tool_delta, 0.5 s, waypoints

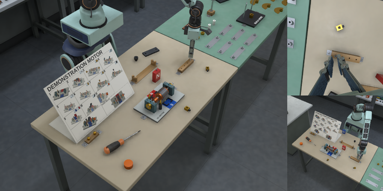R 268 1230 1573, 0 100 0, -18 0 -98, 16. Base. Camera 1301, 0 71 71, 100 0 0

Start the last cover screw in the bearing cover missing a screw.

R500501525 B500500500
